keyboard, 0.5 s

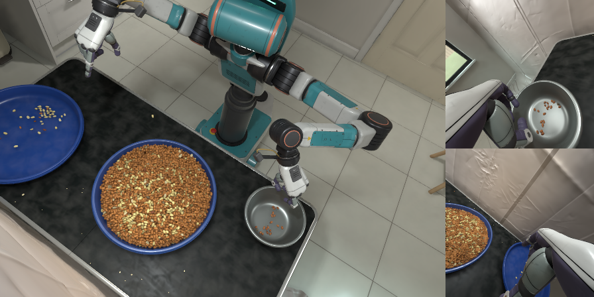R -245 660 645, 0 100 0, -54 0 -84, 65, tips 15 -10 122, 16 103 119, 6 37 88, -9 32 82, -20 35 76. L 307 861 361, 0 100 0, -50 0 86, 9, tips 17 -28 104, 18 -67 105, 7 -36 87, -9 -32 78, -19 -32 70. Camera 1711, 12 85 51, 99 -14 0

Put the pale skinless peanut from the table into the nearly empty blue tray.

R> d10 f27 w7 e4 x16 thumb 0 12 0 index 0 -11 3 ring 1 -1 -5 little 1 -1 -4
